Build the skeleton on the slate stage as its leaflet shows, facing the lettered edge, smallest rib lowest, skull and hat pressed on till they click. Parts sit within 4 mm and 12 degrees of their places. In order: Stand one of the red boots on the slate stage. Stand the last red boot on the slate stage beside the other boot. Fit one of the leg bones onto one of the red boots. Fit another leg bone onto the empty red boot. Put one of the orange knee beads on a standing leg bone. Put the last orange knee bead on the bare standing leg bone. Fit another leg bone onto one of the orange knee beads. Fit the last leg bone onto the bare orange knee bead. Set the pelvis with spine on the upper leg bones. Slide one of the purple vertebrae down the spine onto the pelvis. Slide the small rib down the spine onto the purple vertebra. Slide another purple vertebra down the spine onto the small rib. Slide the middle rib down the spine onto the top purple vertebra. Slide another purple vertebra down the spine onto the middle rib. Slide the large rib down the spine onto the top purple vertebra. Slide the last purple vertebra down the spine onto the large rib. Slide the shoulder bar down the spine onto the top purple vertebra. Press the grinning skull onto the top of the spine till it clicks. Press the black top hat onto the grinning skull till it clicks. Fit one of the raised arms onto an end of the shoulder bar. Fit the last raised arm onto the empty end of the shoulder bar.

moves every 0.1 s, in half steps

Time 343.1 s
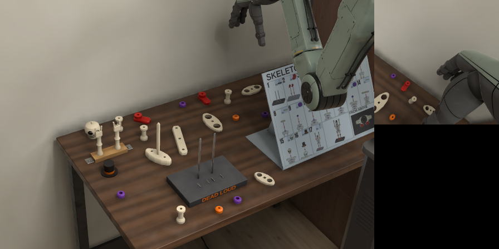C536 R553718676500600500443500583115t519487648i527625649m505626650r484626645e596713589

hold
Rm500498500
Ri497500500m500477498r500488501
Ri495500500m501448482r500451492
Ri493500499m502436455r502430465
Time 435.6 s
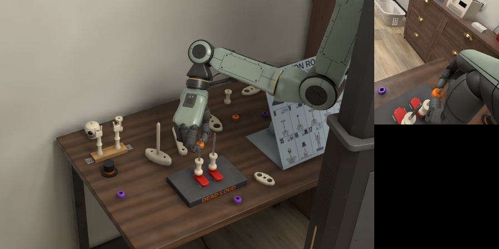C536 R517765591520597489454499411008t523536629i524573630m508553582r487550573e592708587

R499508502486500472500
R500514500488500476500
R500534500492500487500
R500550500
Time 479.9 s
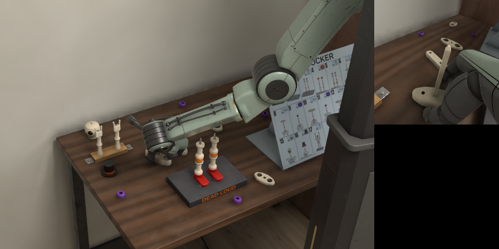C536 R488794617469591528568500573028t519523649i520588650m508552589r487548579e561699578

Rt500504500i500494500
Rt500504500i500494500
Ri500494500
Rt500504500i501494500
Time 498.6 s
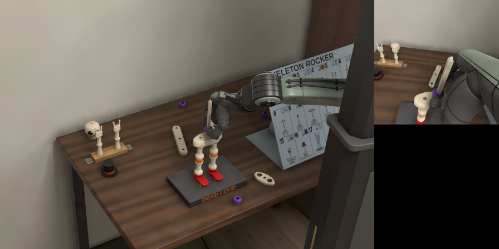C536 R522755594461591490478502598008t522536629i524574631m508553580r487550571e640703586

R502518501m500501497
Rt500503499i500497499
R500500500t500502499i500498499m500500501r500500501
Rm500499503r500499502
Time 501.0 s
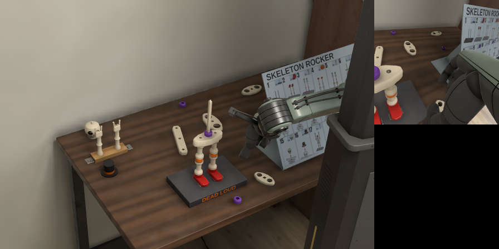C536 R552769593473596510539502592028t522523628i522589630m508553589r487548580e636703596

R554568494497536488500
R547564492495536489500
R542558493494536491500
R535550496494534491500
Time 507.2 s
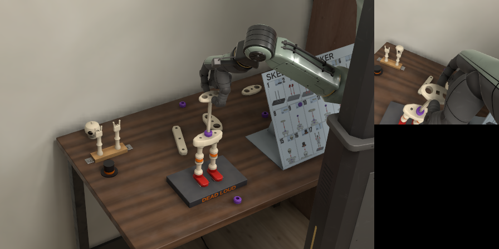C536 R523726594484599493462500593019t522529629i523582630m508553580r487550570e624708583

R502504501494500501500
R502506504
R500506503
R500508500
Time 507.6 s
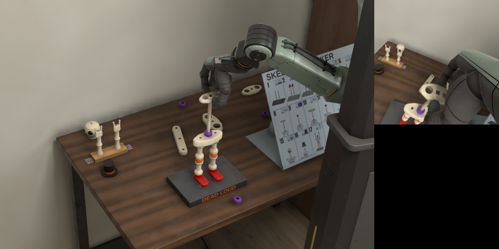C536 R523727595484598491462502592019t522529629i523582630m508553580r487550570e625708583

R500508500
R500508500
R500508500
R500508500
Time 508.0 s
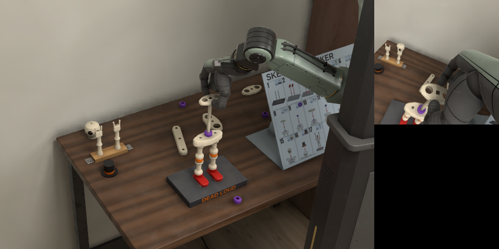C536 R523729595484598491462502593019t522529629i523582630m508553580r487550570e626707583

R500508500
R500506500
hold
hold
hold
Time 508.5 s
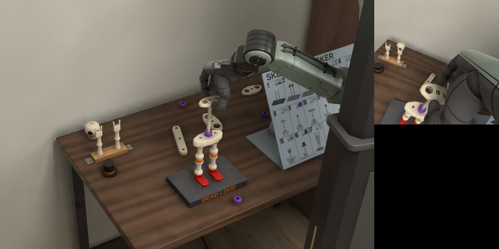C536 R523730595484598491462502593019t522529629i523582630m508553580r487550570e627707583

R500512500497500508500
R502522501494502515500
R504526501491502523500
R504526501489500529500
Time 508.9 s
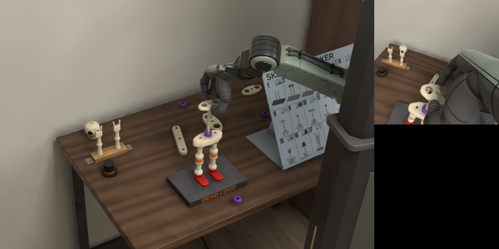C536 R523733594477596488463502593019t522529629i523582630m508553580r487550570e635705583

R503538500491500523500
R503552500494500515500
R500562500
R500566500
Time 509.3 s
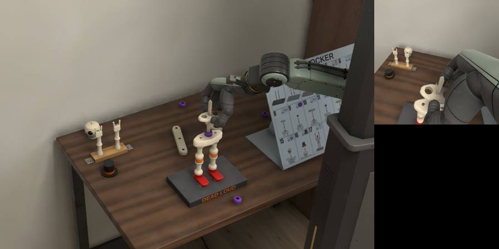C536 R523744594463591482462503592019t522529629i523582630m508553580r487550570e644702583

R500556500
R502538501
R502518501
hold
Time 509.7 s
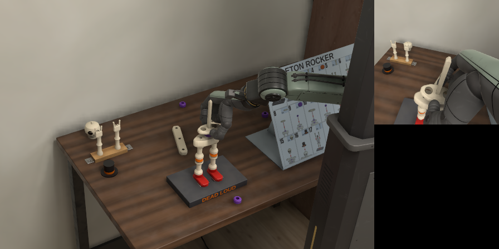C536 R523753594463591482462502592019t522529629i523582630m508553580r487550570e645701583

hold
hold
R500502500t501502499i500498500
Rt500501500i500499500
Rt500499500i500500499
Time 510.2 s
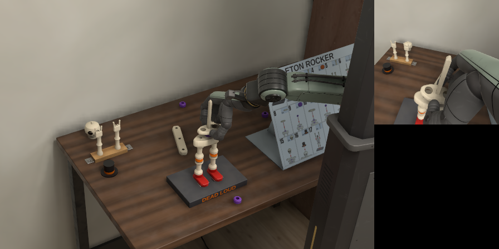C536 R523754594463591482462502593019t523530629i523582631m508553580r487550570e645701583

Ri500500499
Rt500499500i500501500
Rt500499500
R504490501t500496500i500503500
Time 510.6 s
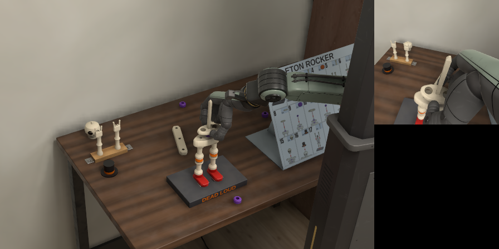C536 R523753594463591482462502593021t523528629i523584630m508553580r487550570e645701583

R509478504t499493501i499507500m500500503r500499503
R511470505t499495501i499506501m500500506r500499506
R512472504m500500507r500499507
R508482503m500500506r500499505
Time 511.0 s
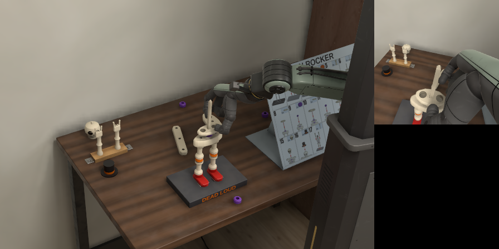C536 R525748595463591483462502593030t522522630i522590631m508552586r487549577e647700582

Rm500500504r500500503
Rr500500502
hold
R503500500500502500500t500502499i500499499m500500501
R516496499500510497500t500505499i500495499
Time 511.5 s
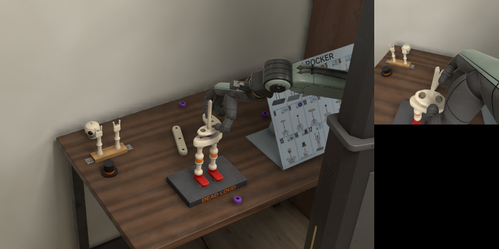C536 R525747595463591483463502593030t522522630i522590631m508552589r487549579e648700582

R531494498501516496500
R544498497502524494500i501495500
R553506492501530491500t500503500
R550526482501532488500t500501499i500498499m500500499
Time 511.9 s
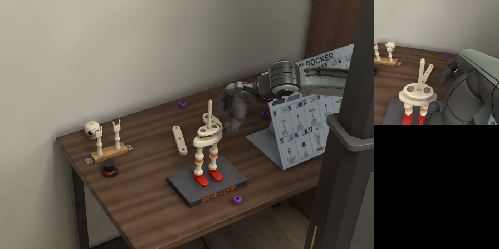C536 R535747595464593490480503598022t522527629i523584631m508552590r487549579e649699590

R543544472499532487500t501499500i500499500m499500500
R534560463501532488500m499500500
R527572456501534488500t500502500i500498500m500500499r500500499
R522580449500534493500t500502500i500501500m501500500r500500501
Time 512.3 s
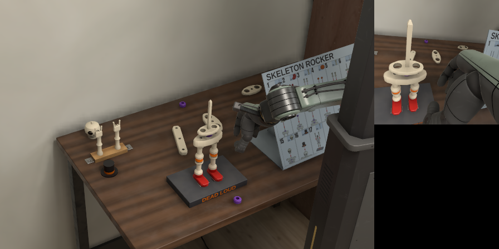C536 R543760588469595499505503600021t522527629i523583630m507552589r487549579e638702598

R518586444501534496500i500501500
R518590441501532496500i500501500r500500501
R516588440500532497500
R513576445501528498500
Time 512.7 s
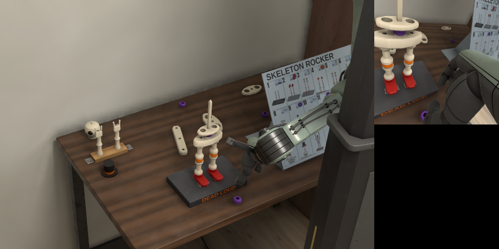C536 R547779576471595509530501595020t522529629i523584630m508552589r487549580e622707595

R510564455501524498500
R506548472498516499500
R502532487498510499500
R501518496
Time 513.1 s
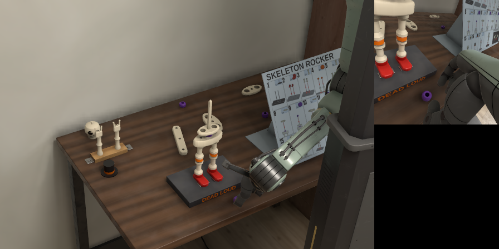C536 R548790569471595514543500590020t522529629i523584630m508552589r487549580e614709588

hold
hold
hold
R494510508
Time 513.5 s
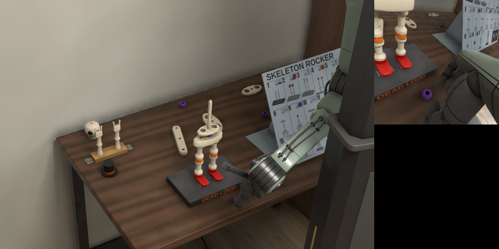C536 R548790569472595514543500590020t522529629i523584630m508552589r487549580e613709588

R487522518
R486530519
R490534517
R495532511
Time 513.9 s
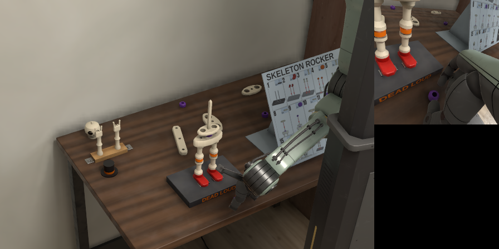C536 R546797573472595513543500590020t522529629i523584630m508552589r487549580e612709586

R499524504
R500512500
hold
hold
hold
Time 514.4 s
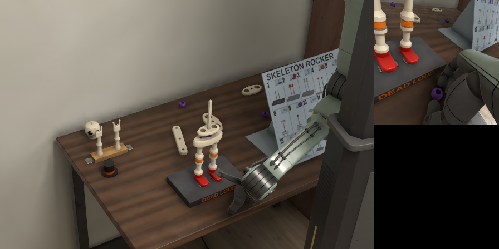C536 R545800573472595513543500590020t522529629i523584630m508552589r487549580e611709585

R500502500t500504500i500497500
R499504502t500505500i500495500
hold
R500502500i501495500
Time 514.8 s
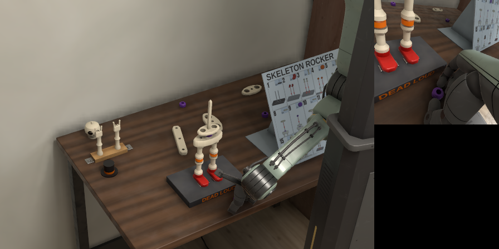C536 R545800573472595513543500590014t522533629i523579630m508552589r487549580e611709585

Ri501495500
Rt500501500i501495500
Rt499503500i500495500
Rt499504500i500495500
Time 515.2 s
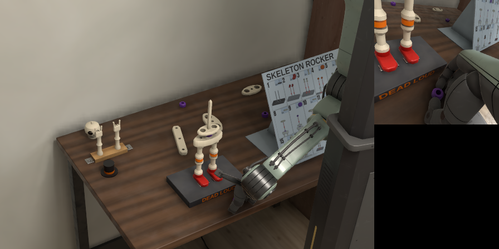C536 R545800573472595513543500590009t523535629i524574631m508552589r487549580e611709585

Rt499500500i500499500
Rt500502499i500498498m500500498r500500498
Rt501503498i501497497m500500496r500500496
hold
R500498500t500502500i501496499m500500496r500500496
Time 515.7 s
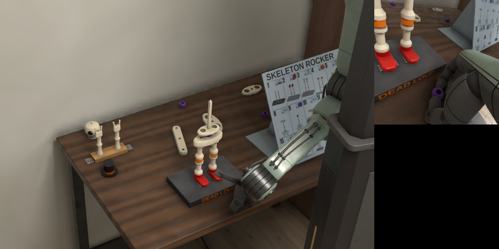C536 R545801573472595513543500590008t523536628i524574630m508552586r487549577e611709585

R500484500t499500500i500497500m500500496r500500497
R499468502m500500496r500500497
R500452507500496500500r500501498
R501440513500490500500
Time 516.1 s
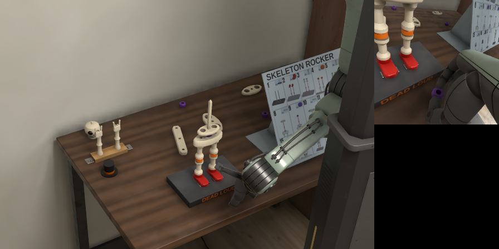C536 R545794574472595513542500591008t522536628i524573631m508552581r487549573e614709587

R500424520499486502500
R501408523499484502500t500502499i501496498
R500400524499480502500t500503499m500501499r500501499
R500400524499480502500m500501498r500501498
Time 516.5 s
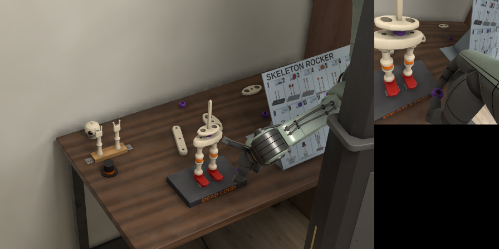C536 R545774578470595507530502595008t523536628i524573631m508553581r487550572e624707595

R500402524499480502500t500503499i501495498m500501497r500501497
R498402523500478503500m500500497r500501497
R497400525500480503500m500500497r500501497
R492400524499480502500
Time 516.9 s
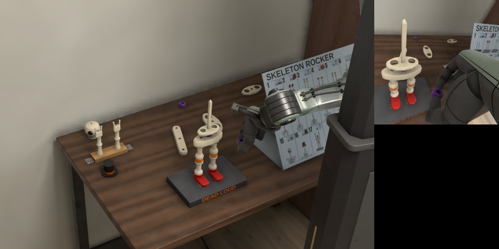C536 R545752583469595501514504599008t522536629i524573631m508553577r487551569e634704599

R485402524502482501500
R478406524502484501500
R464416523502486501500
R454430523504490501500
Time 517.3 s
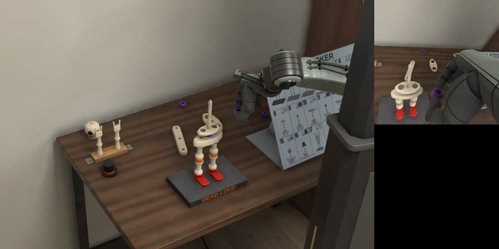C536 R541734587469595496503505600008t522536629i524573631m508554576r487552568e635704594

R441448524507494500500
R432464522507496500500
R437480519504496501500
R451494516
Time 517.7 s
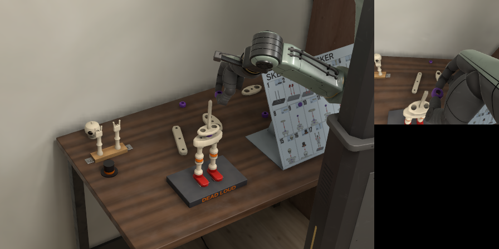C536 R527723593470595498497501600008t522536629i524573631m508554576r487552568e623708585

R473508510503498502500
R489518505
hold
R500504500500500500500t500502499i500497499
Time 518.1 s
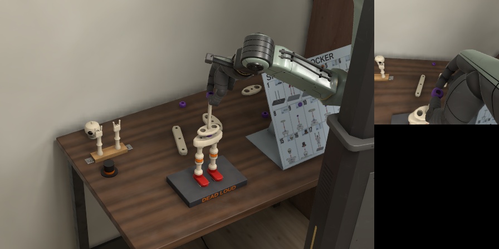C536 R523726594469595499496500600008t522536629i524573631m508554576r487552568e621708584

Rt500501499i500498499m500500502r500499502
Rm500500504r500499503
Rm500499504r500499504
R500502500m500499503r500499503
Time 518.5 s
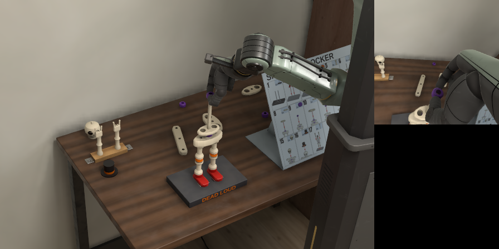C536 R523726594470595499496500600008t523536628i524574631m508553580r487550571e621708584

R502504501
R500506503498500499500
R499506502
R500506500
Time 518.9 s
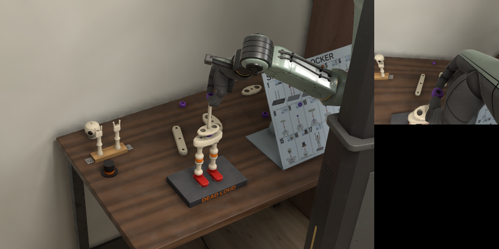C536 R523727595470595498496501600008t523536628i524574631m508552581r487550572e622708584

R500506500
R500508500
R500508500
R500508500
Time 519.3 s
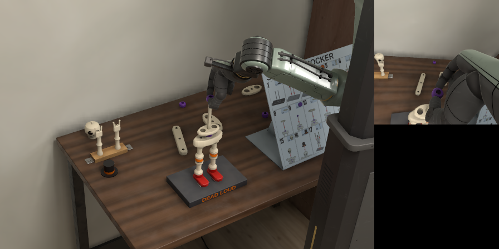C536 R523729595470595498496501600008t523536628i524574631m508552581r487550572e622708584

R500508500
R500508500
R500508500
hold
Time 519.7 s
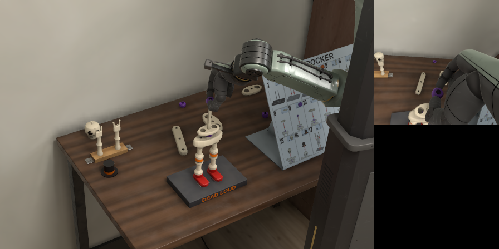C536 R523730595470595498496501600008t523536628i524574631m508552581r487550572e623708585

hold
R500500500
hold
R500504500
R500520500
R500538500
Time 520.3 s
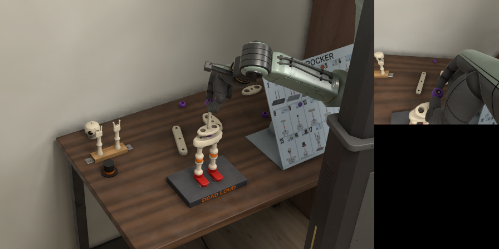C536 R523732594470595498496501600008t523536628i524574631m508552581r487550572e624708585

R502550501
R502558501
R500558500
R500552500
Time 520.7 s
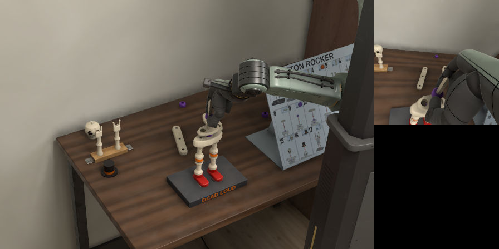C536 R523745595470595498496501600008t523536628i524574631m508552581r487550572e627707586

R503540500i501496498
R503528500t500502499i501495498m500501499r500500499
R500512500i501496498m500501498r500501498
Rt500501500i500497499m500500499r500500499
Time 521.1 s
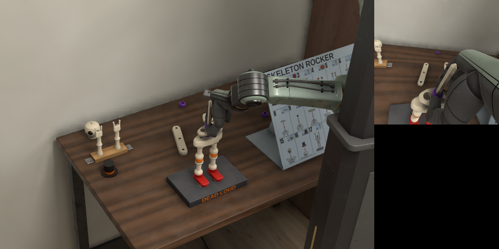C536 R523751595470595498496501600008t523536628i524573630m508553580r487550571e628707586

R500500500m500500501r500500501
hold
Rt500501499i501498499m500500501
Ri500499500m500500499r500500499
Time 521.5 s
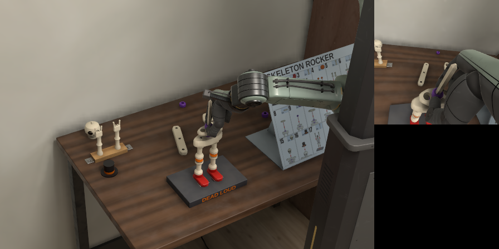C536 R523751595470595498496501600008t523536629i524573631m508553581r487550572e628707586

R500502500t500499500i500501500
hold
Rt500498500
Ri500501500
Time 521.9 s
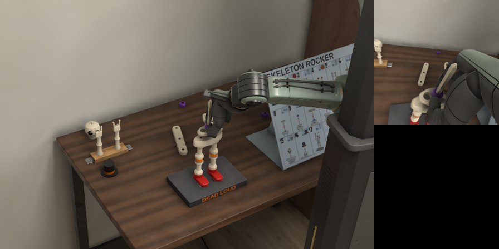C536 R523751595470595498496501600010t523534629i524575631m508553580r487550571e629707586

R500500500t500496501i499503500
R507492500t500496501i499505500
R517484500t500496500
R522478501t500500499m500499504r500499503
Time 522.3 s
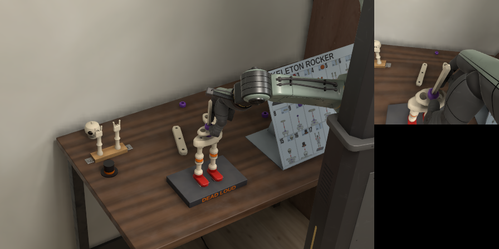C536 R525749595470595498496501600017t523530629i523579631m508553580r487550571e630706587

R522478501t500502500m500499506r500499506
R514486501t500503500m500500507r500499506
Rm500500505r500499505
R500500500m500500504
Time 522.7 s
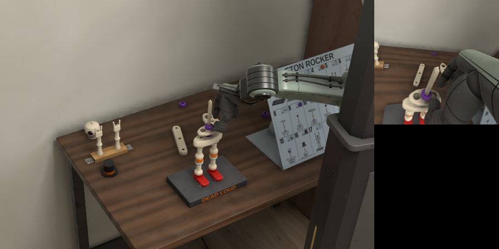C536 R528747595470595498496501600014t523533629i523580631m508552588r487548578e633706588

Rr500500502
R503498500t500498500i500502500
R517492500t500494500i500506500
R530486502t499491501i499509500
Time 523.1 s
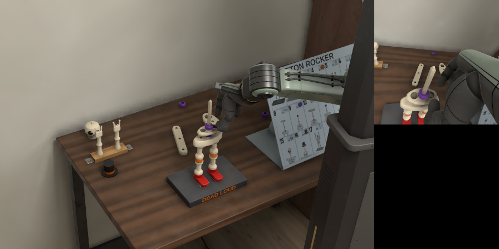C536 R530745595470595498496501600020t522529629i523584631m508552589r487548579e634705588

R533488509498504499500t498490504i498510503
R527490520500506497500t497489509i498508507
R522494548500512493500t496490514i497510514
R517496572500516490500t499491514i498510516
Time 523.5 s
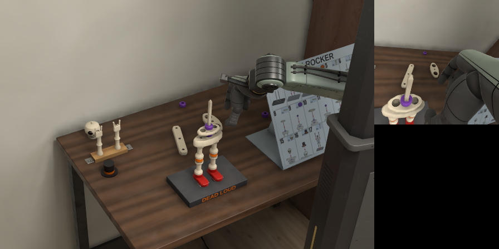C536 R536744600472596499501501600037t519517638i520595640m508552589r487548580e639704587

R511498580500518490500t501490510i500507510
R506500581501518491500t503490505i501509504
R503502584503518490500t502490502i500511501
R501502587501518488500t500492500
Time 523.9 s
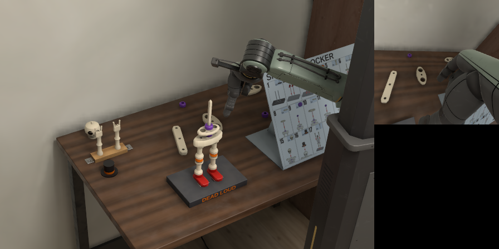C536 R538744621481598501516502599059t521503649i519611650m508552589r487548580e633706577

R501504590501520488500
R502506596502522487500t498497500
R502508603502522487500t499499500
R504510607499522487500
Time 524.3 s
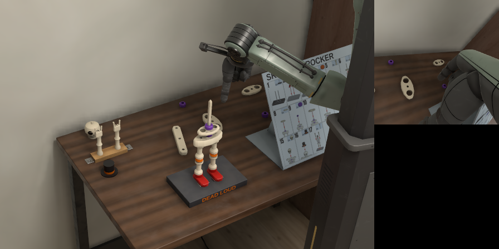C536 R539745642490599502531501595064t519499649i519613650m508552589r487548580e618709575

R505512605498524489500
R508514605500524490500
R511518604500524490500
R515522602499524492500
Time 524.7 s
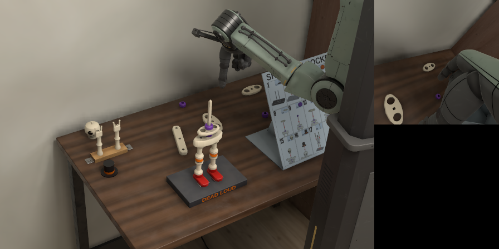C536 R542749665497600500548501588064t519499649i519613650m508552589r487548580e601709583

R517528599500524493500
R522534595502522494500
R528538594501522496500
R534544589500522497500
